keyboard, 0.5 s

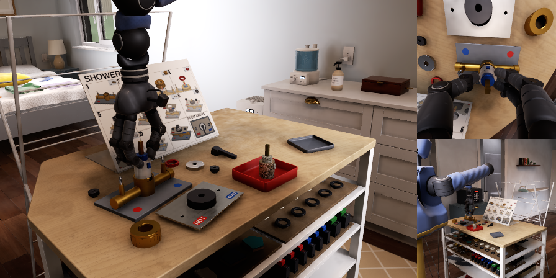R -168 314 788, -1 100 0, -58 0 -81, 29, tips 0 -26 176, 15 25 178, -15 26 177. Camera 420, -1 33 94, 100 4 0

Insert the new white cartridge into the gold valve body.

> f11 x14
